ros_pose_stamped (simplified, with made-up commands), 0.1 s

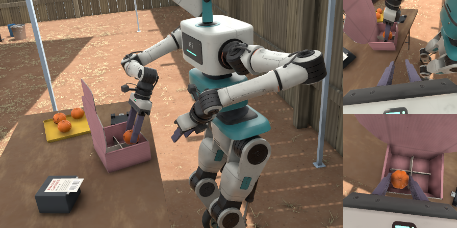R 456 52 896, 41 3 -91, 8 -100 0, 60. L 324 286 974, 18 -67 -72, -97 -26 0, 39. Base. Camera 706 1440 1633, -27 -86 -42, -94 34 -9
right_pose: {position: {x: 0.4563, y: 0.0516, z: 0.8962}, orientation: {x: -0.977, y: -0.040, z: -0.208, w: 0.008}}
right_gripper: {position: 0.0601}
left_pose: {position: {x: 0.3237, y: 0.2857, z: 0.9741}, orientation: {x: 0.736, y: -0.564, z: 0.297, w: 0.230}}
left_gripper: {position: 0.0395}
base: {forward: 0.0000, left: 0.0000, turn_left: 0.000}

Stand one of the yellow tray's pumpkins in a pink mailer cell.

right_pose: {position: {x: 0.4563, y: 0.0516, z: 0.8662}, orientation: {x: -0.977, y: -0.040, z: -0.208, w: 0.009}}
right_gripper: {position: 0.0542}
left_pose: {position: {x: 0.3236, y: 0.2857, z: 0.9742}, orientation: {x: 0.736, y: -0.564, z: 0.297, w: 0.230}}
